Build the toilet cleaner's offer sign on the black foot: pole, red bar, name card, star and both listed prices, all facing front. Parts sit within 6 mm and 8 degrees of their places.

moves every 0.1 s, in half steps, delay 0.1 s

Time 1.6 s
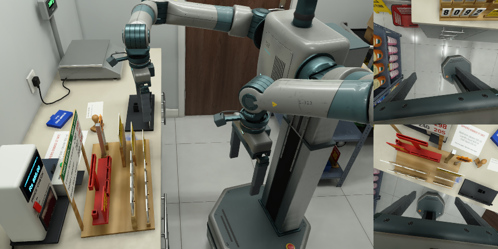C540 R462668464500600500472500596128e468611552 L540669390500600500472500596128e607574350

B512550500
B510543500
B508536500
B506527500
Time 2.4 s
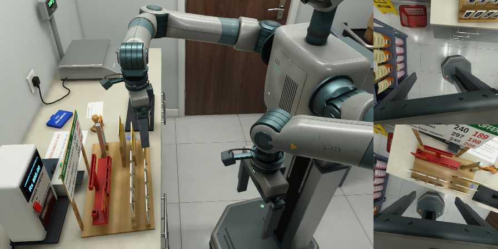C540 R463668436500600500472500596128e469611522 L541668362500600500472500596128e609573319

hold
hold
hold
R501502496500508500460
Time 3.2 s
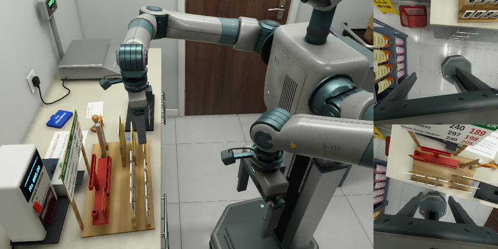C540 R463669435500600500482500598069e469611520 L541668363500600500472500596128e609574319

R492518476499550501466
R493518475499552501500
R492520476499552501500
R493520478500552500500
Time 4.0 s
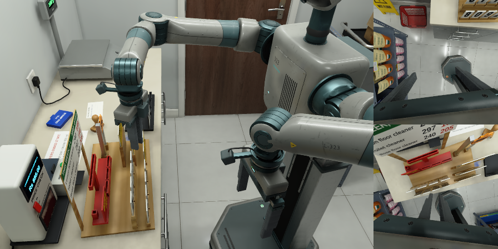C540 R460676427500600500535499594020e470614512 L541668363500600500472500596128e609574319

R492520476499552501500
R492520476499552501500
R492518476499552501500
R492518476500552500500
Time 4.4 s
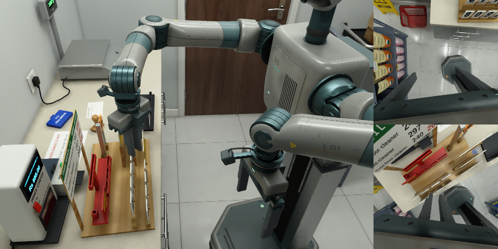C540 R459679423500600500559499580020e470615508 L541668363500600500472500596128e609574319

R492518476500552500500
R493518475500552500500
R493520475499554501500
R492520476499554501500
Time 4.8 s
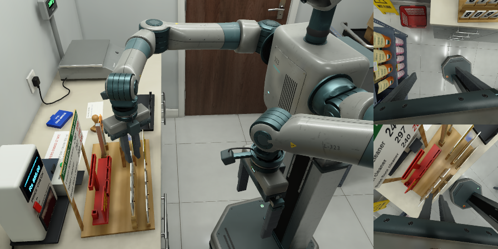C540 R457682419501600501579499561020e471617503 L541668363500600500472500596128e609574319

R493520478499552501500
R492518476500552500500
R492520476500550500500
R493534478500546500500
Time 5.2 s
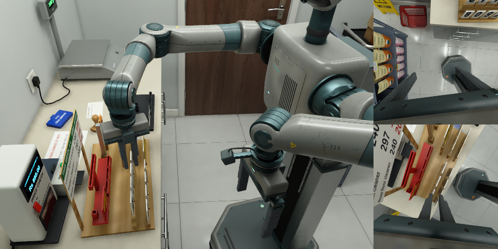C540 R456685415501600500593499536020e472618499 L541668363500600500472500596128e609574319

R495550482499540501500
R498558490499528501500
R498556496
R500542500
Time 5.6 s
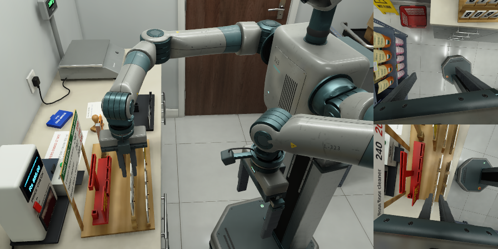C540 R455693412500600500599499516020e473622496 L541668363500600500472500596128e609574319

R501528501
R503516503
hold
hold
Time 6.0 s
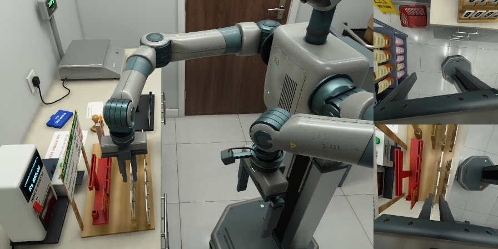C540 R455698412500600500599500515020e473625495 L541668363500600500472500596128e609574319

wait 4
R503496506
hold
hold
R502496504
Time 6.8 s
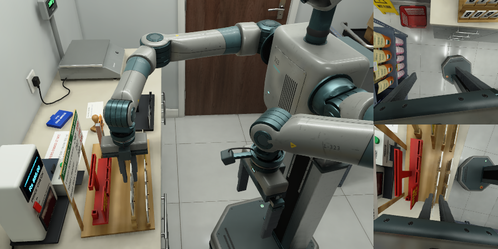C540 R455698412500600500599500515020e473626496 L541668363500600500472500596128e609574319

hold
hold
R502514504500502500500
R500530503
R500542503
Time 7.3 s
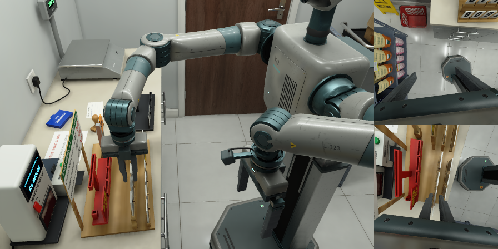C540 R455699412500600500599500514020e473626496 L541668363500600500472500596128e609574319

R501542501
R503534503
R503524503
hold
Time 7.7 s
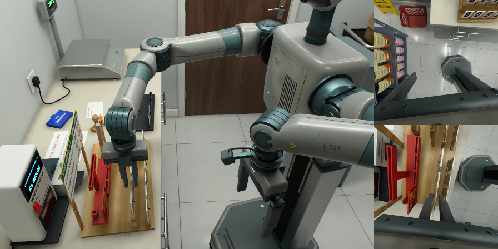C540 R455705412500600500599500514020e473629495 L541668363500600500472500596128e609574319

hold
hold
hold
R503498503500500500480
hold
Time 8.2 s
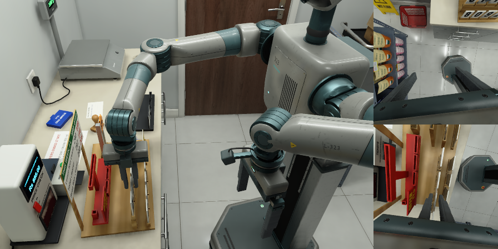C540 R455706412500600500599500514020e473630495 L541668363500600500472500596128e609574319

hold
hold
R500494503
R500474503
R500450503
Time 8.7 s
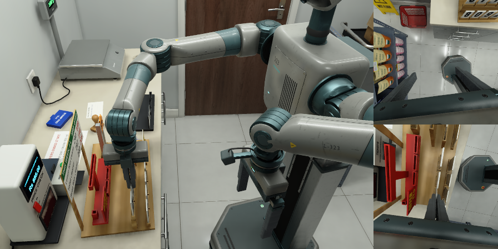C540 R455706412500600500599500514003e473630495 L541668363500600500472500596128e609574319

R503422503
R502404504
R503394508
R502388515
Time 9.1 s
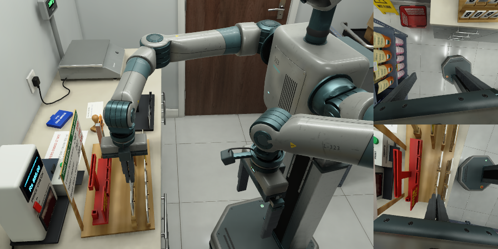C540 R455697412500600500599500514003e473625496 L541668363500600500472500596128e609574319

R503388532
R502392551e496436543
R502408578e492444571
R503430603500502500500
